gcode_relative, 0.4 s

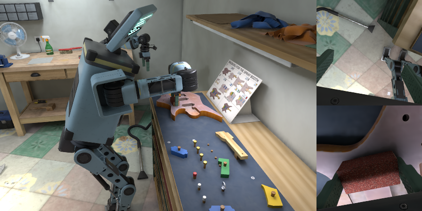R 450 26 73, 1 0 -100, 11 99 0, 79. L 373 413 192, 1 0 -100, -2 -100 0, 110. Base. Camera -53 -1163 711, 28 84 -46, 95 -32 -2

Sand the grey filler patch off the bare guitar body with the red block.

T1 G91 G1 X2.4 Y-21.6 Z0.0 A0.0 B0.0 C0.0 S68.9
M100 (base) 0.0 0.3 0.0
